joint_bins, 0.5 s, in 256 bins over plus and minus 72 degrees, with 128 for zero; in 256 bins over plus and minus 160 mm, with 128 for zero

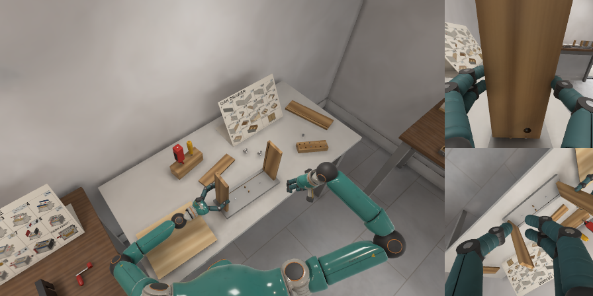R joints 92 110 -45 116 119 -85 -45, 416 -332 335, 27 23 -94, 9 96 26, 17, tips 0 -18 146, 12 17 146, -12 16 147. L joints 52 48 -48 109 123 -2 21, 527 -25 156, 47 -88 2, -88 -47 0, 88, tips 0 54 146, 12 -52 147, -12 -51 146. Torso joints 430. Base. Camera -123 30 1403, 60 -6 -80, -13 -99 -2

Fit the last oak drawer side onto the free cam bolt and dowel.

128 128 128 128 128 128 128 36 128 128 128 128 128 128 128 128 128 127 128 129 128 128 127 128 182 128 165 135 128 99 132 128 98 132 128 128 128 128
